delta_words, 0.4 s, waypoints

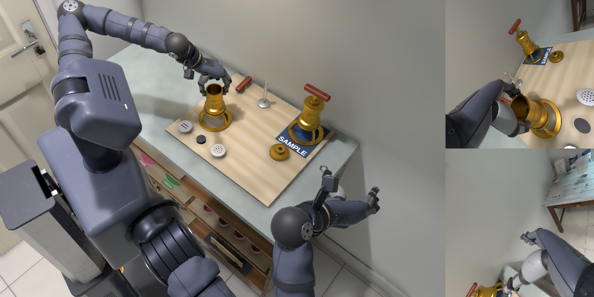R 270 678 402, 27 36 89, 91 22 -36, 96, tips 15 -12 123, 21 106 124, 4 106 125, -13 107 122, -28 104 102. L -34 876 873, -1 100 0, -98 -1 -20, 51, tips 15 -14 125, 23 -81 126, 6 -80 125, -10 -41 57, -21 -41 52. Base. Camera 1030, 0 81 59, 100 0 0

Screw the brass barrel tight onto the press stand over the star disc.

R down 1 near 1 L near 1 cw 36 close 16t502475495i499512498m500511497r500498499l500499499 B500500500
